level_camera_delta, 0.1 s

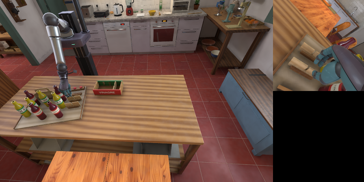R -634 762 786, 1 99 -10, 15 -10 -98, 18, tips 15 31 124, 24 63 125, 6 63 126, -10 40 66, -21 39 60. Base. Camera 860, -5 69 72, 100 7 0

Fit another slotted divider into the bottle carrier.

R497506499500500500499t500500500i500500500m500500500r500500500l500500500 B500500500
